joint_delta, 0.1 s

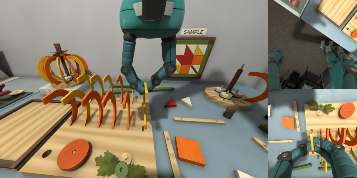R joints 106 63 -87 133 95 -77 30, 333 -134 152, 5 -3 -100, 49 87 0, 0, tips 0 -9 145, 12 7 147, -12 8 146. L joints 107 110 -70 124 -61 101 -49, 299 371 316, 0 0 -100, 0 -100 0, 126, tips 0 75 145, 12 -74 147, -12 -74 147. Torso joints 474. Base. Head -25 29. Camera 190 -39 234, 79 -37 -48, -43 -90 0

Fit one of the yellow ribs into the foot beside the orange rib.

Rt500516491i500486494m500488495 B500500500
